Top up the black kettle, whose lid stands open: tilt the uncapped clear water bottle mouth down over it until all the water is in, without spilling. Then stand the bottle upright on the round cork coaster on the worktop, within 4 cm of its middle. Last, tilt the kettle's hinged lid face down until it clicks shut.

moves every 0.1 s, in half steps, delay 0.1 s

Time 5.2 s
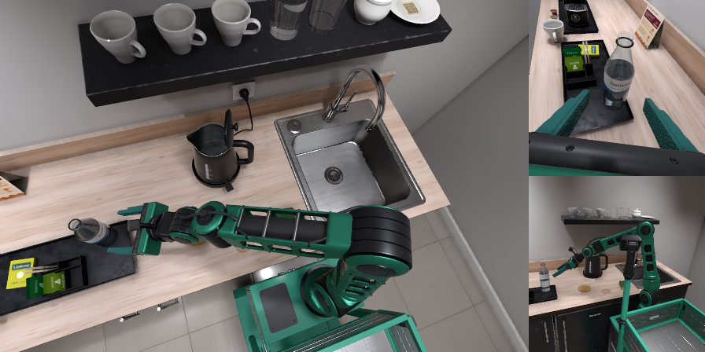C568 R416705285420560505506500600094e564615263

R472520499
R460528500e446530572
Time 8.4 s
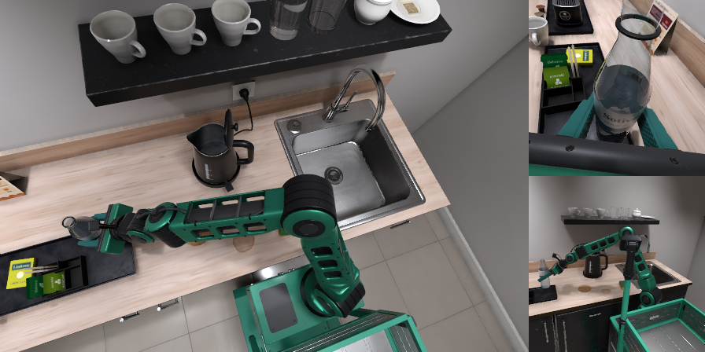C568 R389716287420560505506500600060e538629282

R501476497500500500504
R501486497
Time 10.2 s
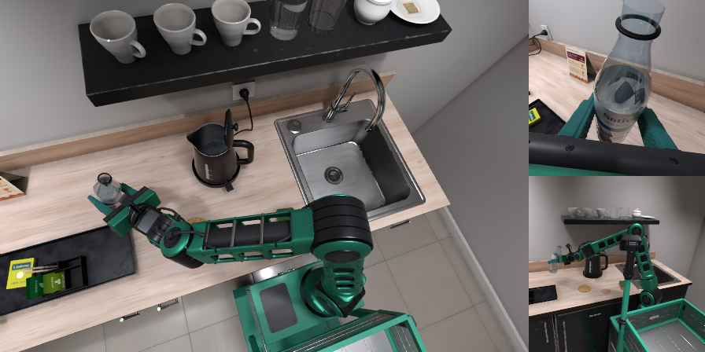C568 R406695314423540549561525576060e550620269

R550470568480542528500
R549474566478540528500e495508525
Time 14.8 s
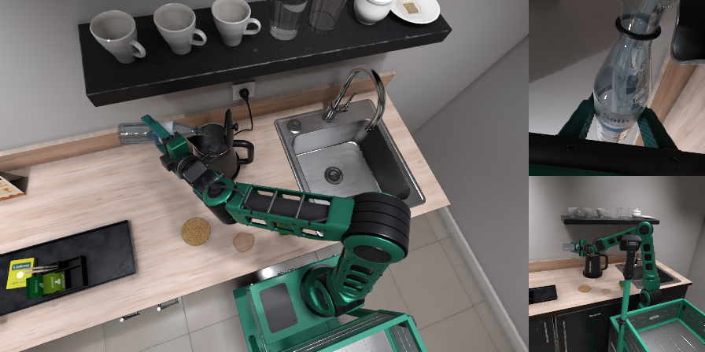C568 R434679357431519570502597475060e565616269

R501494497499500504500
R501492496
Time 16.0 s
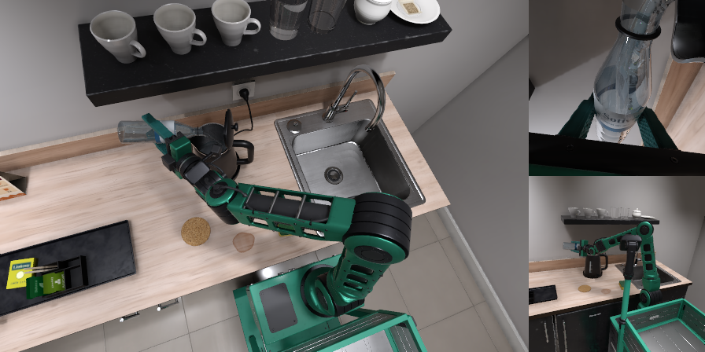C568 R434677357430515569495597475060e566616269

R503494497499500504500
R501494497
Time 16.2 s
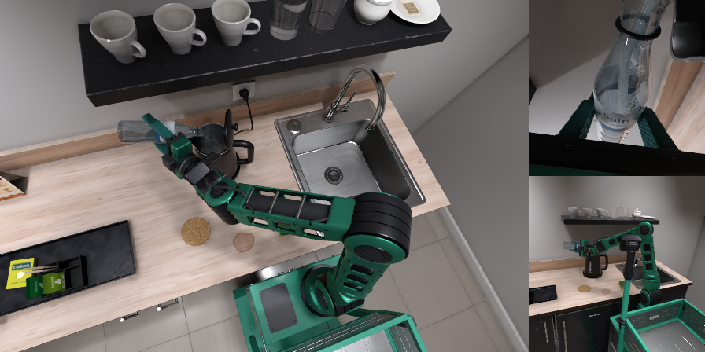C568 R435677357429514569493596474060e566616269

R501494497499500504500
R501494497
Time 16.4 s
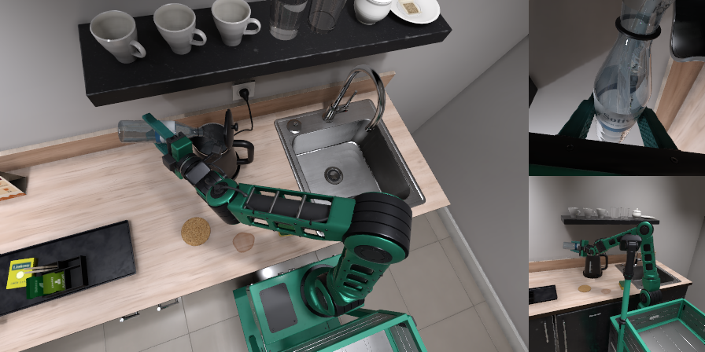C568 R435677357429513569492596474060e566616269

R501494497
R501494496501500502500
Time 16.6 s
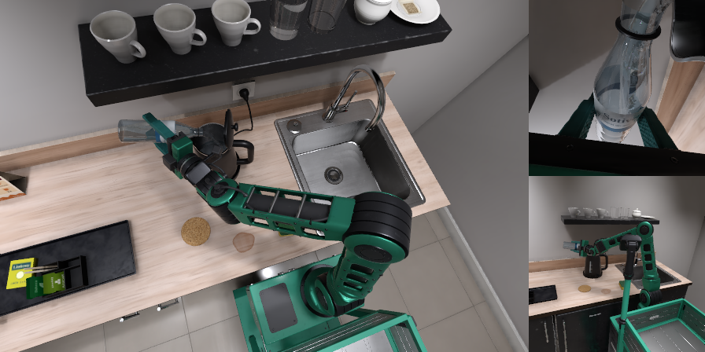C568 R435676357429512569491596474060e566616269

R503494497499500504500
R503494497499500504500
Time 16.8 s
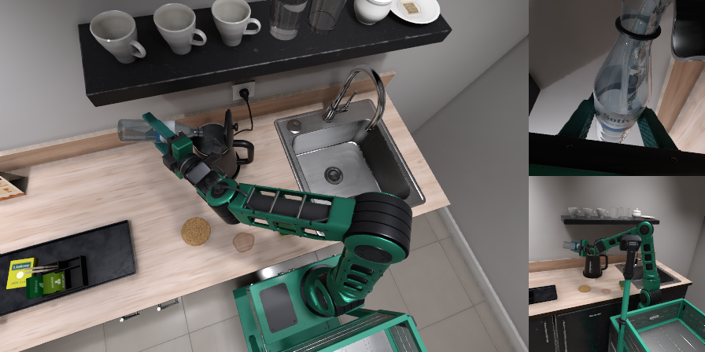C568 R435676357429511569490596474060e566616269

hold
R501494496501500504500
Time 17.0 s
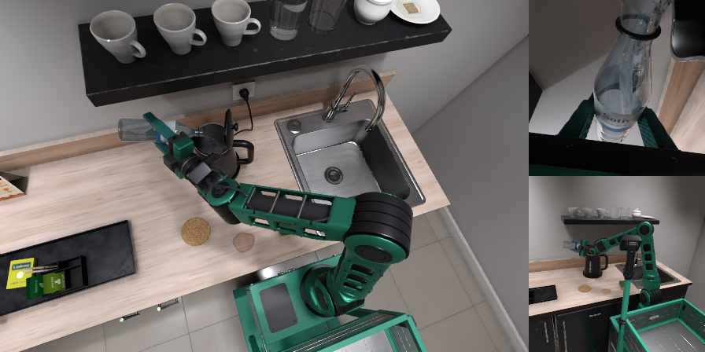C568 R435675357429511569488596474060e566616269

R501494496499500504500
R501494497499500504500
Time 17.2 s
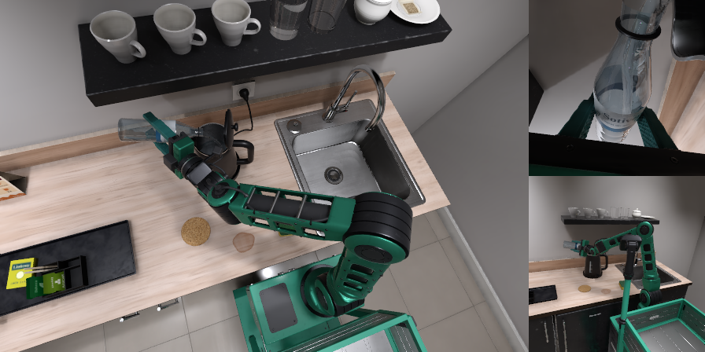C568 R435675357429509569487596474060e566616269

R503492497499500504500
R503494497
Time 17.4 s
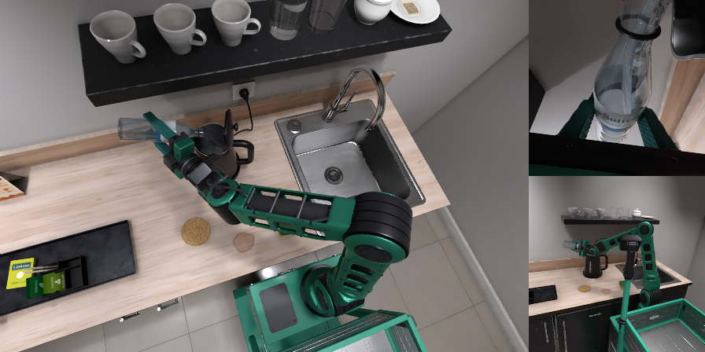C568 R435675357429509569485595473060e566616269

R503494497499500504500
R501494497
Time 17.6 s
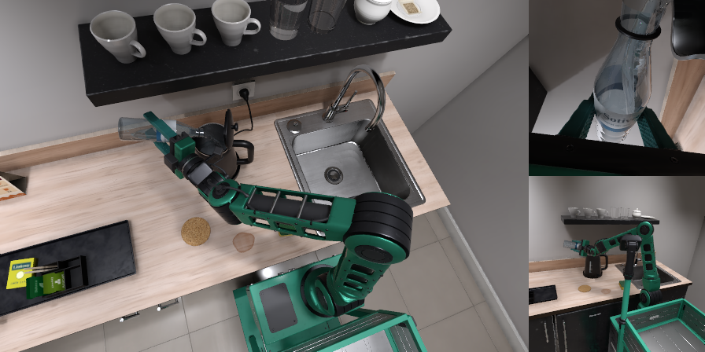C568 R435674357428508569484595473060e566616269

R501494497499500504500
R503492497499500504500
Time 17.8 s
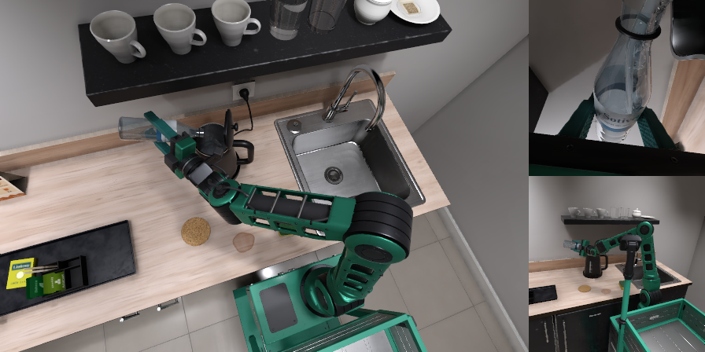C568 R436674357428507569483595473060e566616269

R503492497499500504500
R503490497500500506500
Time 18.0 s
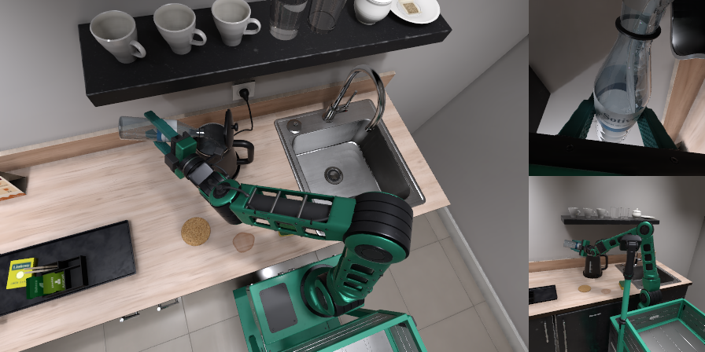C568 R436674357428506569481594473060e566616269

R503490497500500506500
R503492497500500506500
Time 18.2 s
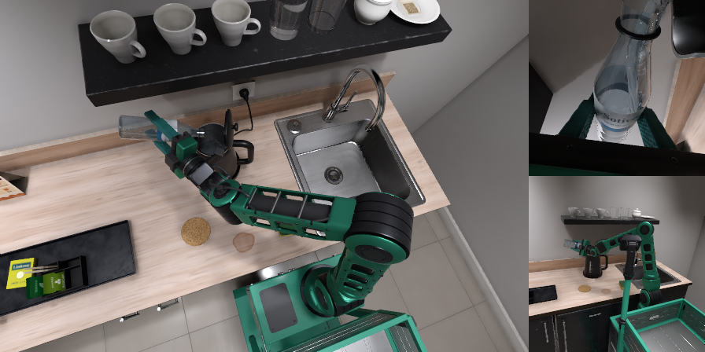C568 R436673357428504569479594472060e566616269

R503490497
R504492499499500504500
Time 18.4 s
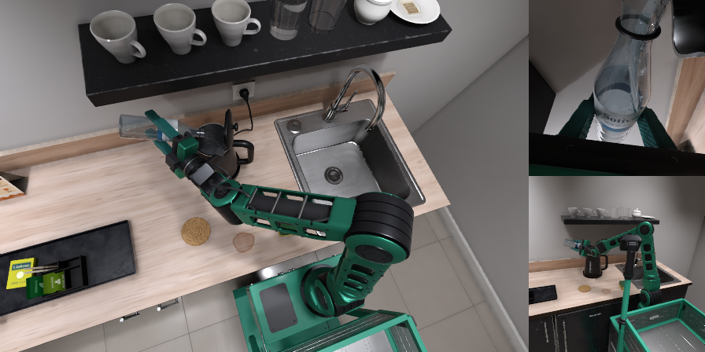C568 R436672357428503569477593472060e567616269

R506488498499500509500
R508486498498500513500
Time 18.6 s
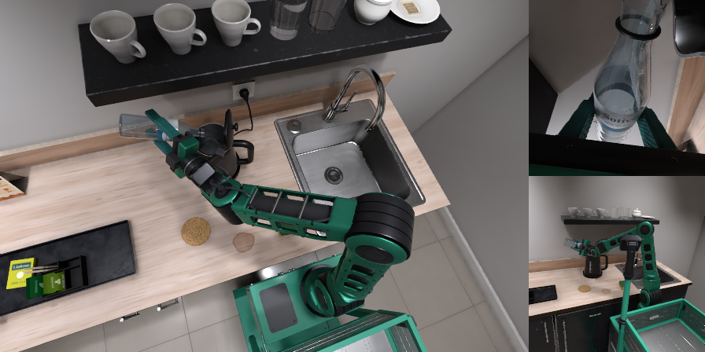C568 R437671357428502569475593472060e567616269

R512482498499500515500
R515478499498500520500
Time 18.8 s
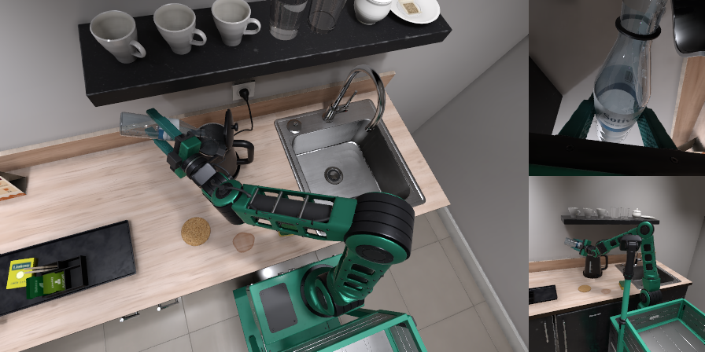C568 R437670357428499569471591471060e567616269

R515476499499500521500
R515474499499500521500
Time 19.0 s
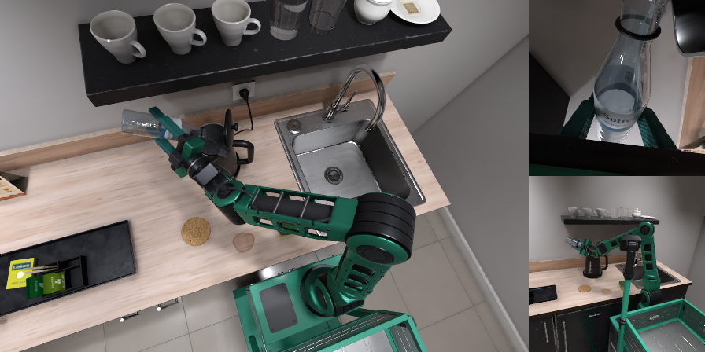C568 R439668358428494569464589470060e567616269

R514476498497500518500
R514480498499500515500
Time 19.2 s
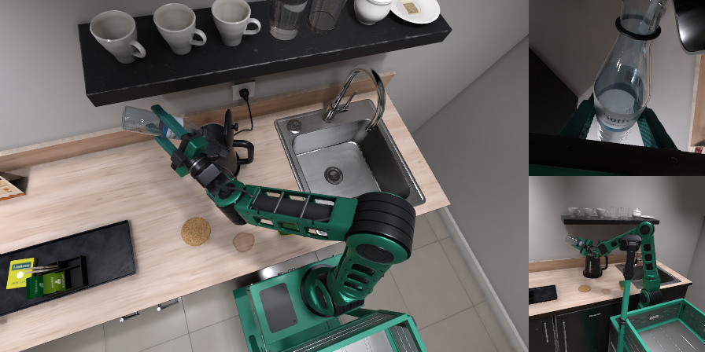C568 R440665358429489569458586470059e567616269

R510486497499500511500
R506492498500502506500
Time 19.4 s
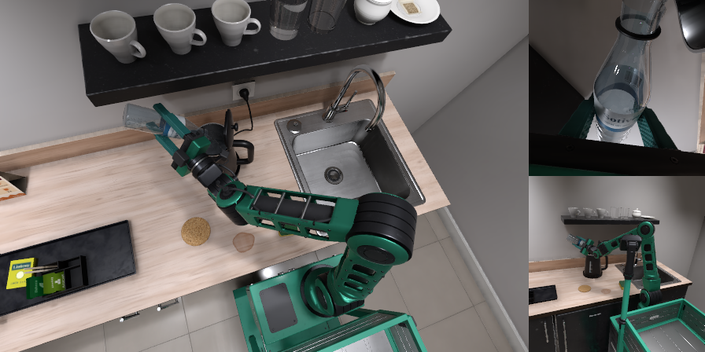C568 R442664358429486569454583469059e568616269

hold
hold
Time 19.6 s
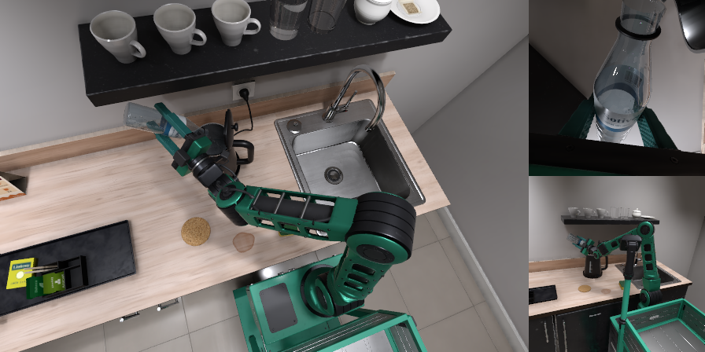C568 R442663358430485570452582470059e567616269

R501498497
hold
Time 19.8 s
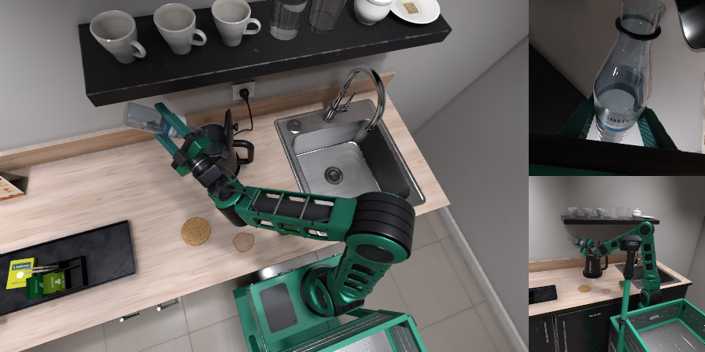C568 R442663358430485570452582470059e567616269

hold
hold
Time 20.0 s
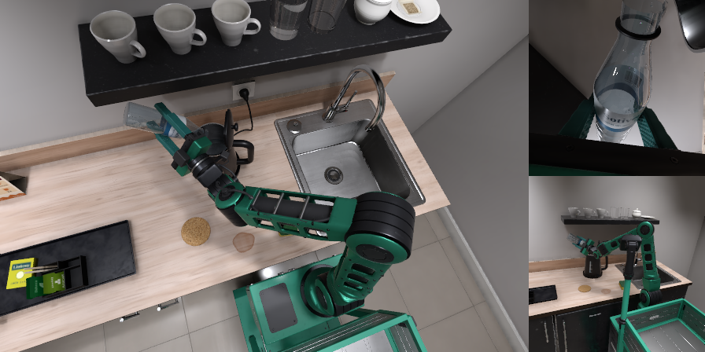C568 R442663358430485570452582470059e567616269

hold
hold
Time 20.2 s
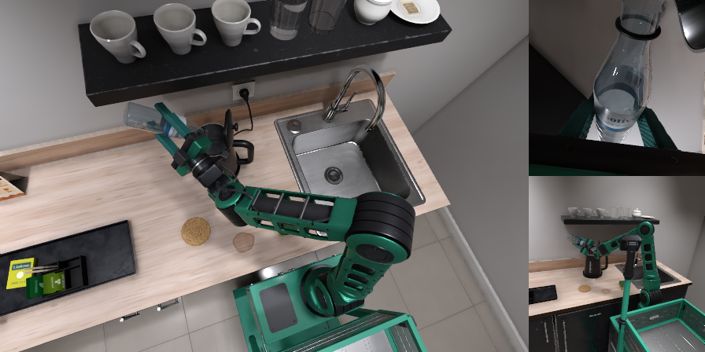C568 R442663358430485570452582470059e567616269

hold
hold
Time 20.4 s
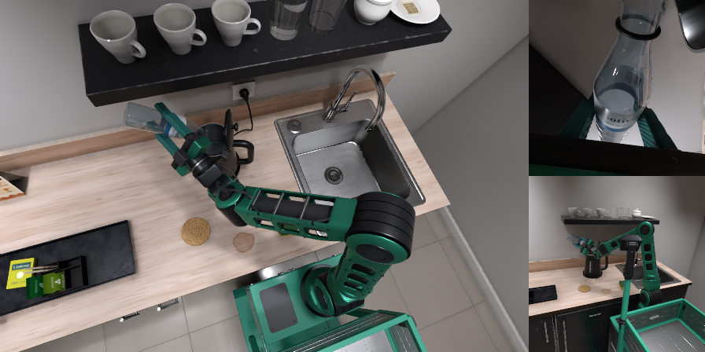C568 R442663358430485570452582470059e567616269

hold
hold
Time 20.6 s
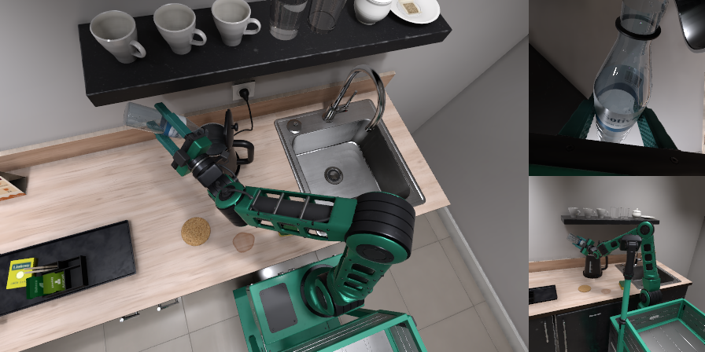C568 R442663358430485570452582470059e567616269

hold
hold
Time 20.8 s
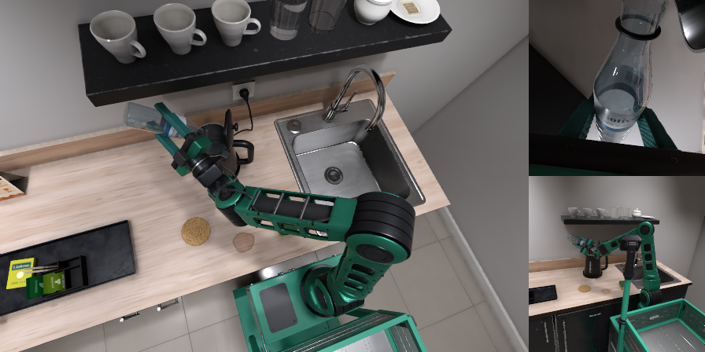C568 R442663358430485570452582470059e567616269

hold
R496504495501498496500
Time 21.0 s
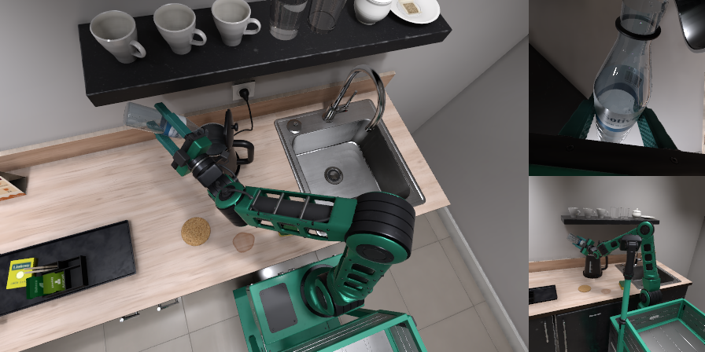C568 R442663358430485570452582470059e567616269

R490514495500498487500
R484526495502500474500
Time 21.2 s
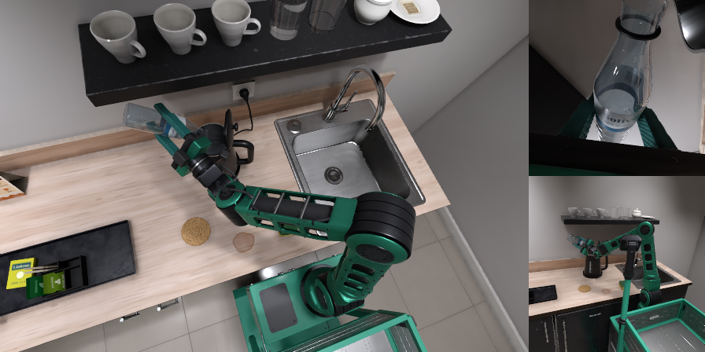C568 R442664358430486570453583470059e567616269

R478538490505500463500
R478546484509500451500
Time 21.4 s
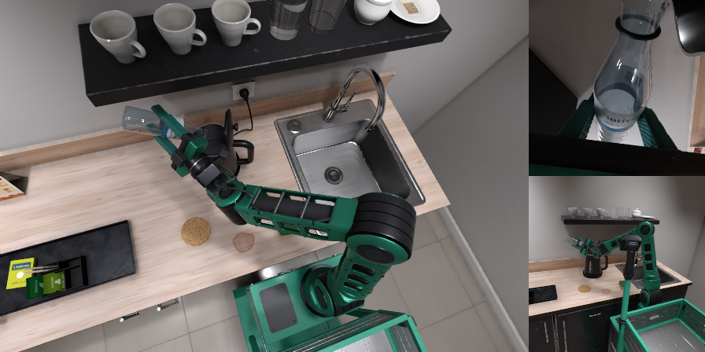C568 R440667358428493570463588471059e567616269

R482548478513500443500
R493544466518502439500
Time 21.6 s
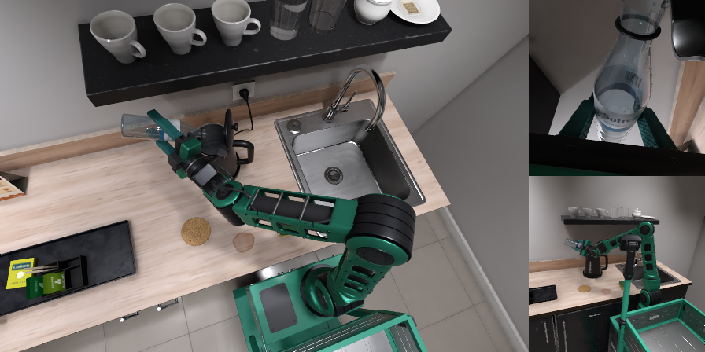C568 R437673356428504569480595474059e567616268

R507542458521502443500
R519538443526498443500
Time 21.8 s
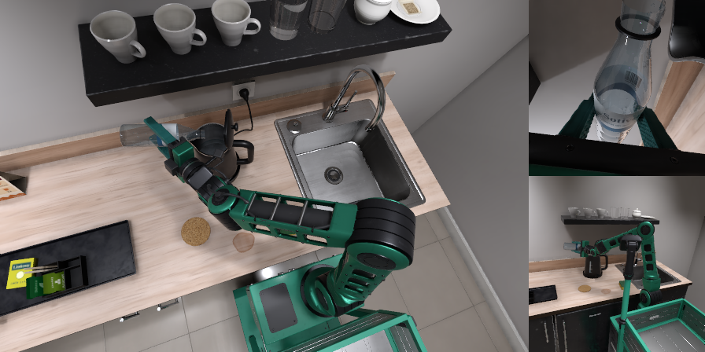C568 R437677353430514570500598481059e567615266

R525542435527496443500
R531544427527494443500
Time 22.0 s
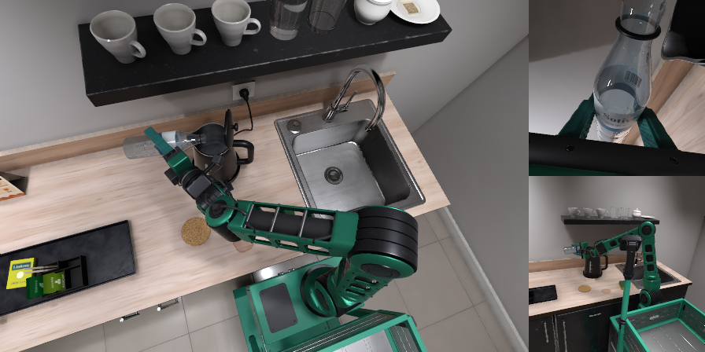C568 R439682347433521571520597491059e567614263

R533550422526494443500
R537552420524492446500
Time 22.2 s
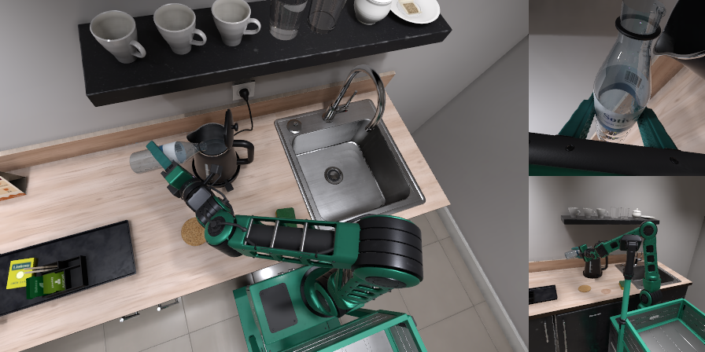C568 R442687340436527572540591501059e567614259

R538554418524490444500
R540556415523488442500
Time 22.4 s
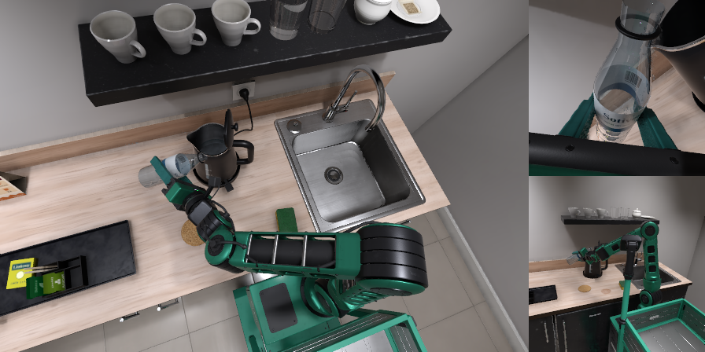C568 R446693332440533573557581510059e567613255

R540558417521486443500
R539558420519484443500
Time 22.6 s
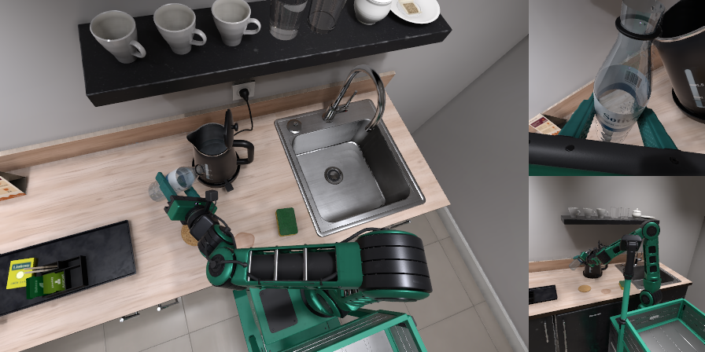C568 R450699323444539573572566520059e568613253

R538554424517484444500
R537556427515482443500e473506521
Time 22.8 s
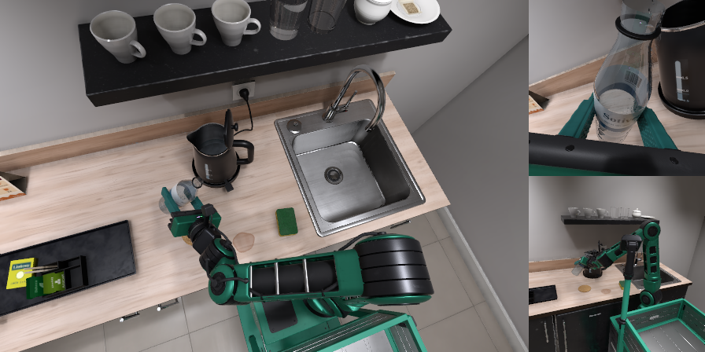C568 R454704315448545573582549528059e567613251

R533552432513480443500
R528550444510482448500
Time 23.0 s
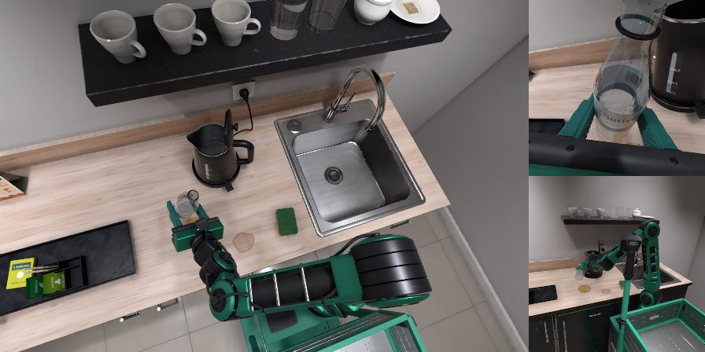C568 R458710308453551572588530537059e566613251

R524548452508482455500
R518546465505486469500
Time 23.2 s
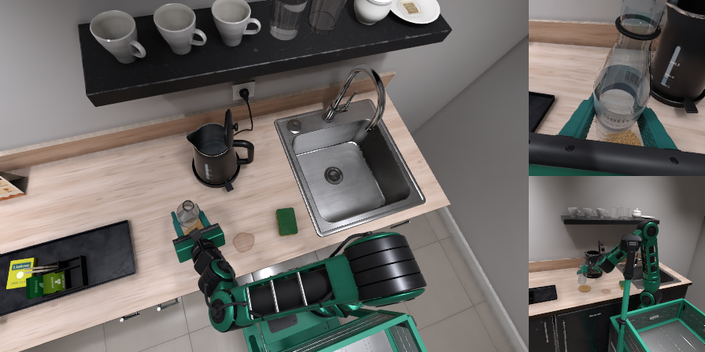C568 R460714304457555571589516542059e564613251

R511538477503490482500
R506530485501496491500
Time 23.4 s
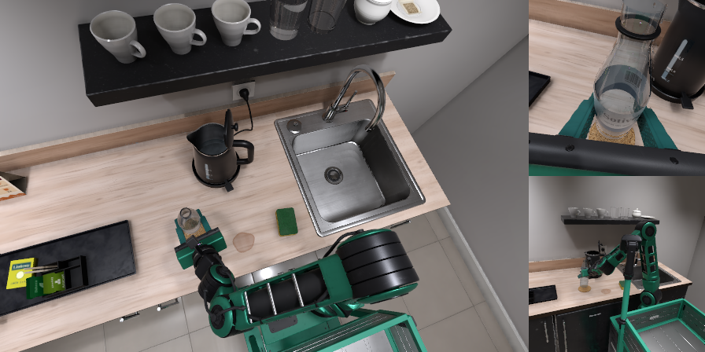C568 R462720300460559570588503548059e561614253

R502522493
R499512496
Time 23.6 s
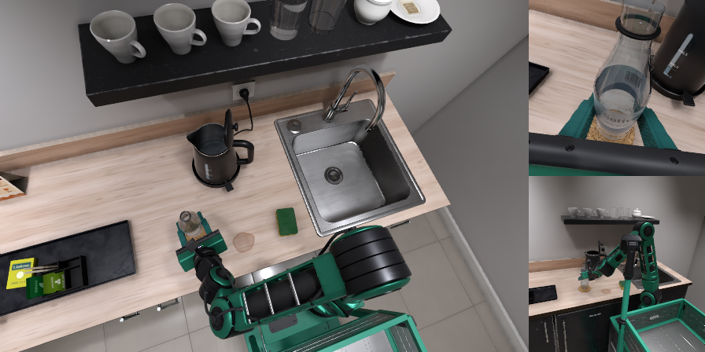C568 R463723299461560570587500549059e559615254

R499506498500500500540
R501502497500500500540
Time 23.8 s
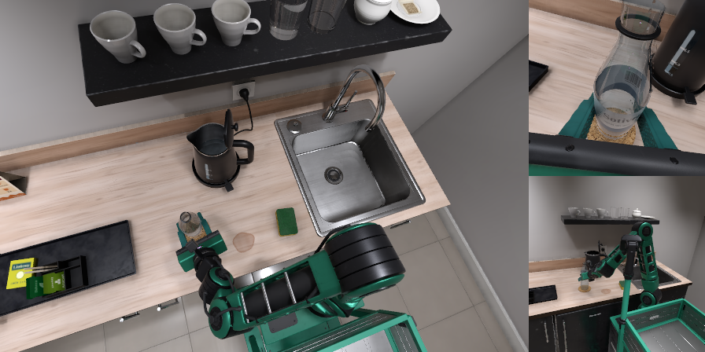C568 R463724299461560570587500549059e557615255

R501502497500500500540
R501502497500500500540
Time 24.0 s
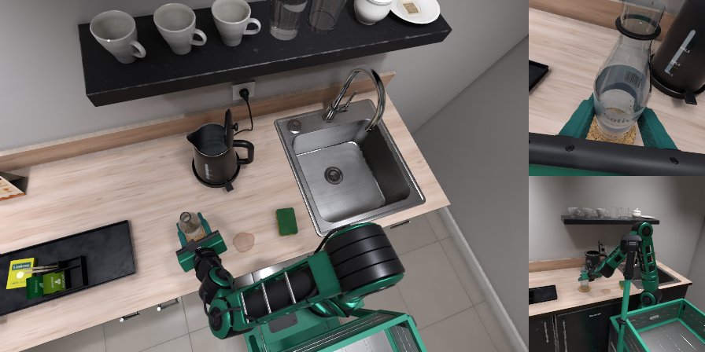C568 R463724299461560570587500549070e557615255

R499498498500500500517
hold
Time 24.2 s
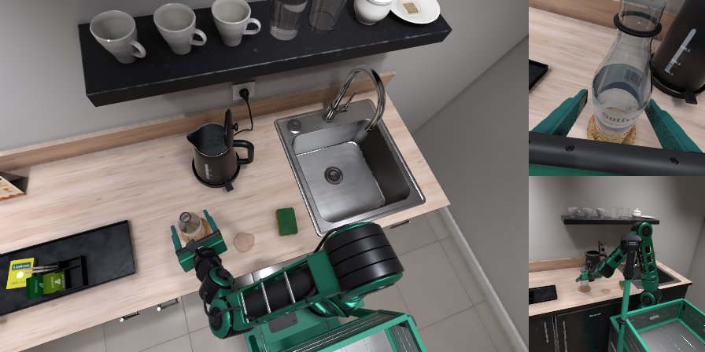C568 R463725299461560570587500549099e556616255

hold
hold
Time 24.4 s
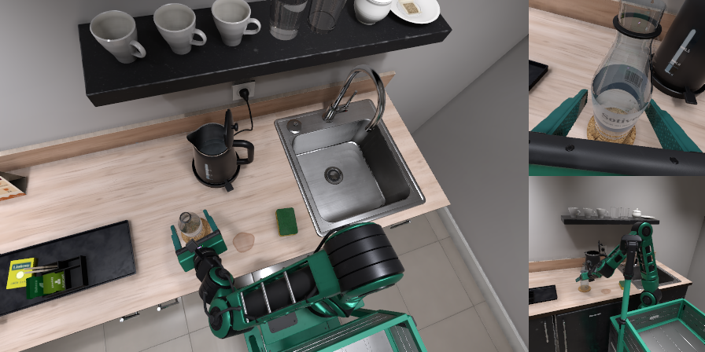C568 R463724299461560570587500549099e557615255

hold
hold
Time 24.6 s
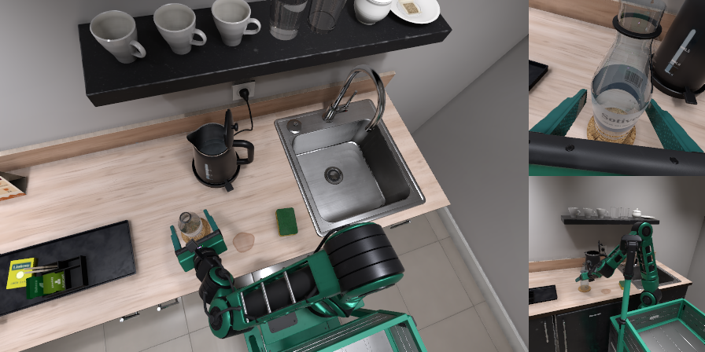C568 R463724299461560570587500549102e557615255

hold
R505494490
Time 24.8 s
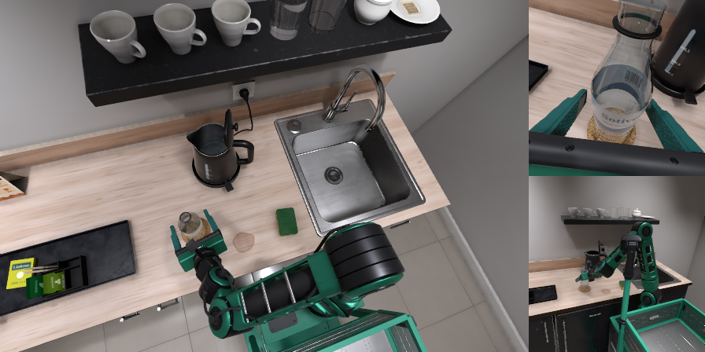C568 R463724299461560570587500549102e557615255

R511484482
R518468467
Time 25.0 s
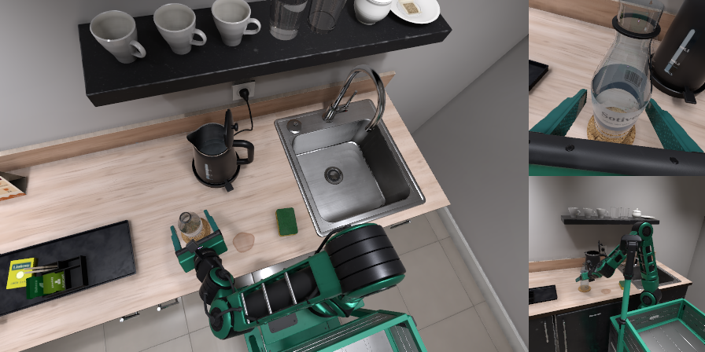C568 R463724298461560570587500549102e557615255

R528456457
R541440451
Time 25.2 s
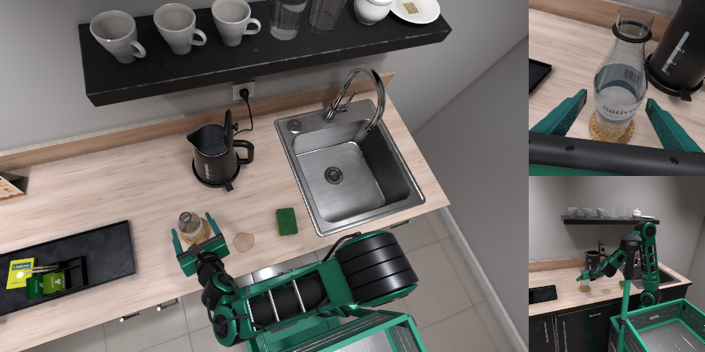C568 R466720294461560570587500549102e561614252

R553430455500498500460
R560424472500498500460e629496392
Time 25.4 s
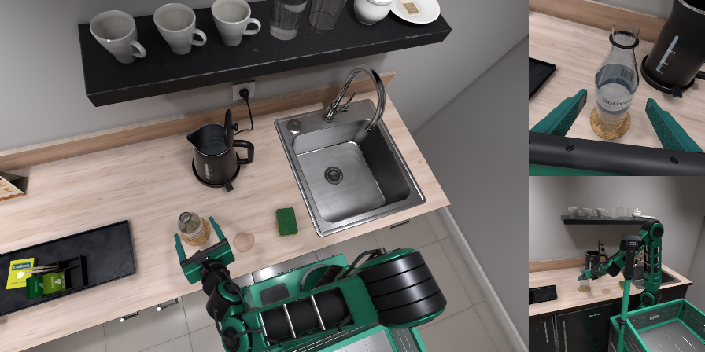C568 R470714290461560570587500549102e569612244

R561426493499496498460e622506411
R560428510497494499460e615516433
